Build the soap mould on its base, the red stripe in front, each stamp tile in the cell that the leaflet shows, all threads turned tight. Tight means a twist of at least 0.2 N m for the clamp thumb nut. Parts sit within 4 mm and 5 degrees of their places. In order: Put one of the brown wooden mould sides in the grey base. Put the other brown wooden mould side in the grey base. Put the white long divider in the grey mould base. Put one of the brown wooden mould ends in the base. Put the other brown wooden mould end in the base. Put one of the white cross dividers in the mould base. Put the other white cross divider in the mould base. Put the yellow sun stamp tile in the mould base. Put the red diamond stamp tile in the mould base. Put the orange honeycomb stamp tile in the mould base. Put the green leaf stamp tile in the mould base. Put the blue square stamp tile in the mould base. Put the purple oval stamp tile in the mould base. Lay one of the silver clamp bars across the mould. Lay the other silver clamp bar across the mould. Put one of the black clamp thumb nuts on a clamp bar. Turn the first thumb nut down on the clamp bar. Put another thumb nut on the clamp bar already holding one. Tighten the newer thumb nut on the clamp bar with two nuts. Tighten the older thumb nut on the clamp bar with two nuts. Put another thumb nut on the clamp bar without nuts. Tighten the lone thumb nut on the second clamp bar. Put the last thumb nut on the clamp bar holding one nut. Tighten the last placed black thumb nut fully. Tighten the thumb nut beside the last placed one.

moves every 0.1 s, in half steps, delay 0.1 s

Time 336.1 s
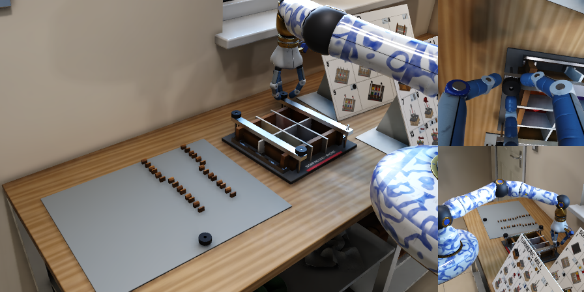C533 R550642549500600501540501408032t500476646i521512647m479512647e555569467

R500500500500390500500
R500500500500390500500
R500498500500390500500
R500498500500390500500e504490502
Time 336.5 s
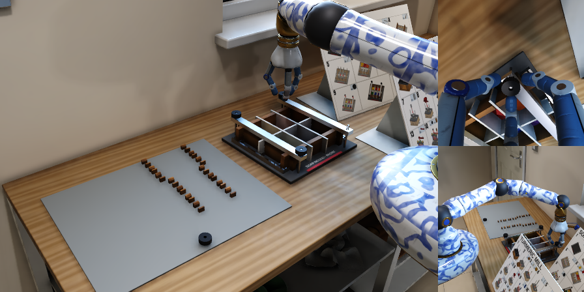C533 R550642549500600501593500464034t500475646i522513647m479513647e556567468

R500500500500390498500
R500500500500390498500
R500498500500390500500e504488502
R500500500500390500500
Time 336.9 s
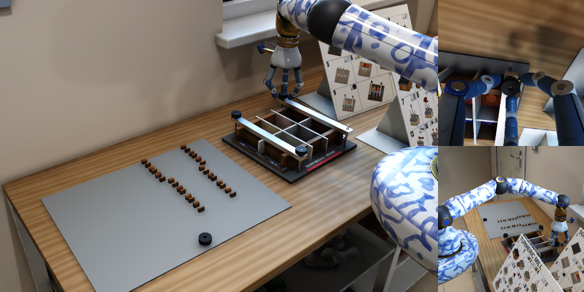C533 R550642549500600501591499542034t500475646i522513647m479513647e557564468

R500500500500390498500
R500498500500390498500
R502498500500390500500e509484507
R502498500498390500500
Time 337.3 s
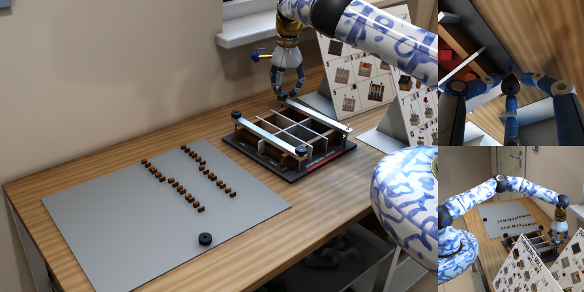C533 R550642549500600501542499591034t500475646i522513647m479513647e559561469

R500500500500390498500e509486505
R500500500500390498500
R500498500500390500500e509488505
R500498500500390500500
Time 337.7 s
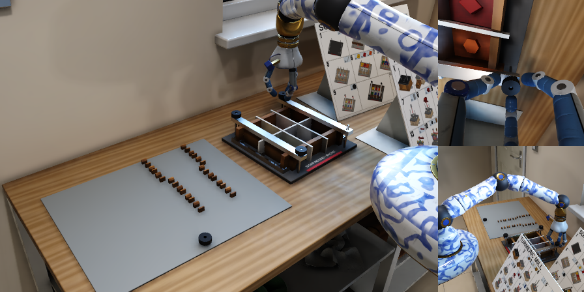C533 R550642549500600501455499589034t500475646i522513647m479513647e561558470

R500500500500390498500
R500498500500390498500
R500500500498390498500e513488507
R500498500500390500500
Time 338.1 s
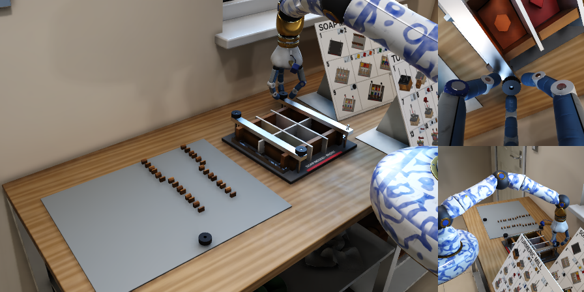C533 R550642549500600501404500530034t500475646i522513647m479513647e563554471

R500500498500390500500
R502500500500390498500e513486507
R500500500500390498500
R498500500500390498500
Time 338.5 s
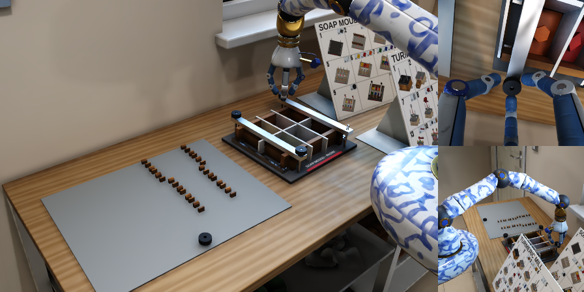C533 R550642549500600501412501452034t500475646i522513647m479513647e566551473

R500498500500390500500e515488509
R500498500500390500500
R500500498500392500500
R500498500500406500500
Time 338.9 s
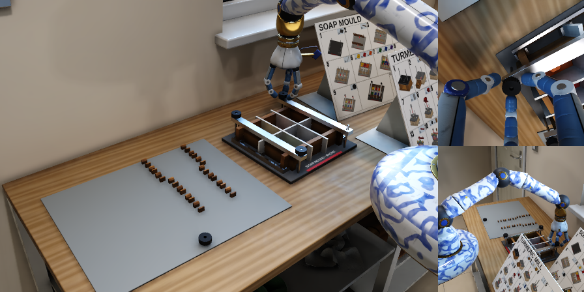C533 R550642549500600501474501404034t500475646i522513647m479513647e570549475

R502500500500422498500e541480524
R502502498498432498500e577474547
R502500500498434500500e602478560
R500496502500436502500e607494562
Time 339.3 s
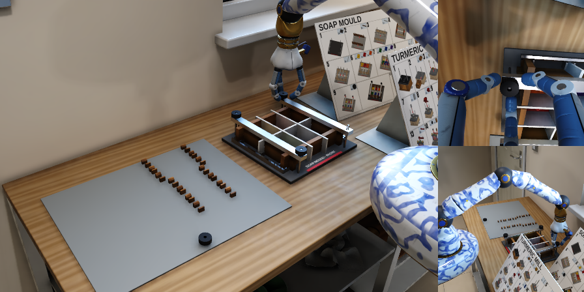C533 R551643548501600500530500405034t500475646i522513647m479513647e579544481

R496498498500438502500e607516562
R496498498500440500500t500502500i498499500m502498500e609540564
R496498500500448500500t500505500i496497500m505497500e600562560
R498496502500458502500e588580554
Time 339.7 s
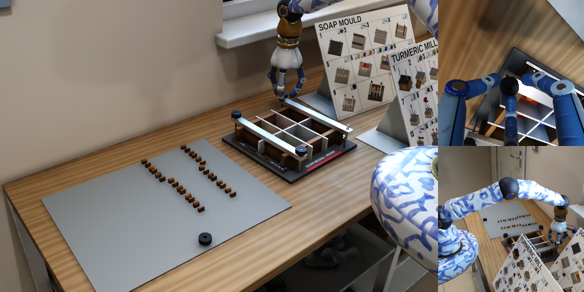C533 R550643548501600500569499427032t500476646i521512647m479512647e601547494

R498496504500474502500t500505500i496497500m505497500e555562533
Rt500499500i496498500
Rt500508496i490494495m513493493
Rt500513493i484491490m520489488
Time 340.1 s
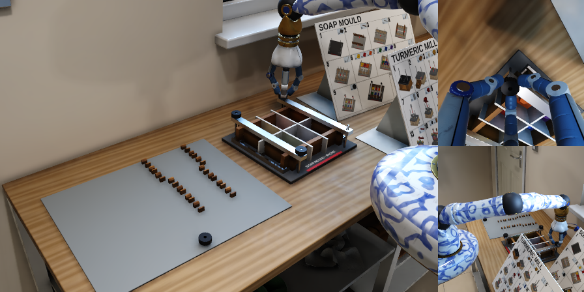C533 R550642549500600501579500439024t500479647i516509647m481511648e613559502

R498500498500502500500t500514494i484491490m520488488
R498500500500514500500t500516493i481490488m523487486
R500500500500532500500
R500500500500564500500
